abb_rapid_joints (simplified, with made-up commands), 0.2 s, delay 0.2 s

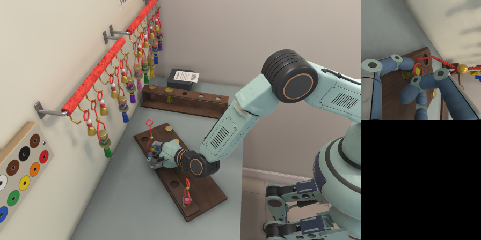R joints -22 49 94 61 -54 25, 661 99 825, 83 -41 -39, -14 -82 56, 27, tips 0 -22 137, -18 -11 95, -19 12 148. Torso joints 210. Base. Camera 418 679 1564, 16 -70 -69, -97 -23 0
MoveAbsJ [-21.6,49.3,94.3,60.6,-53.8,24.8], v10, fine, tool0;
g_MoveTo 27.3;
Set_thumb [0.0,-21.6,136.7];
Set_index [-17.7,-10.7,95.5];
Set_middle [-19.1,12.2,148.1];
Set_torso [209.6];
Set_base [0.0,0.0,0.0];

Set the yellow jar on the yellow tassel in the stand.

MoveAbsJ [-21.7,48.0,94.9,61.0,-53.5,24.2], v50, fine, tool0;
g_MoveTo 23.8;
Set_thumb [0.0,-20.7,135.9];
Set_index [-17.8,-10.7,95.3];
Set_middle [-16.8,9.7,146.7];
